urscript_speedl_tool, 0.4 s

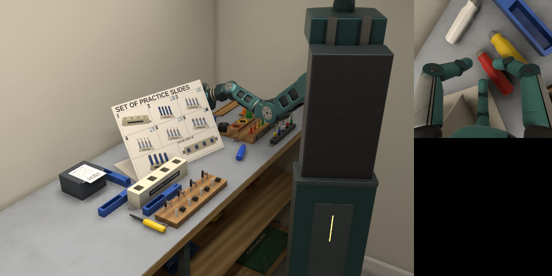R -67 864 1864, -44 85 29, 83 51 -24, 39, tips 0 -28 152, 24 14 152, -24 14 153. Base. Camera 922, -1 46 89, 100 2 0

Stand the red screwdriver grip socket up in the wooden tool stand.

speedl(in_tool([-0.010, 0.010, 0.020, 0.00, 0.00, 0.00]), a=5)
rq_move(187)
set_thumb([0.000, 0.000, 0.000])
set_index([0.000, 0.000, 0.000])
set_middle([0.000, 0.000, 0.000])
set_base([0.000, 0.000, 0.000])
